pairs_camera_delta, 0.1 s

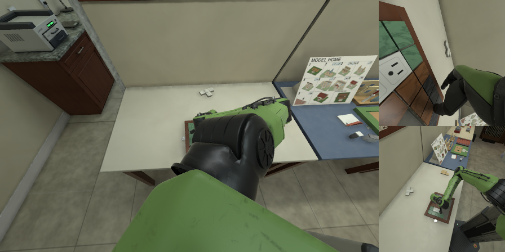R 167 -22 773, 66 37 65, -3 -86 52, 26, tips 16 19 124, 15 75 126, 6 43 74, -10 40 66. Base. Head -59 58. Camera 683, 0 -53 -85

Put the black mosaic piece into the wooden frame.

position x=+3 y=-27 z=+1 rotation rx=+2.5 ry=-1.3 rz=-3.9 grip=-1 thumb thumb_x=+0 thumb_y=+0 thumb_z=+0 index index_x=+0 index_y=+0 index_z=+0 middle middle_x=+0 middle_y=+0 middle_z=+0 ring ring_x=+0 ring_y=+0 ring_z=+0
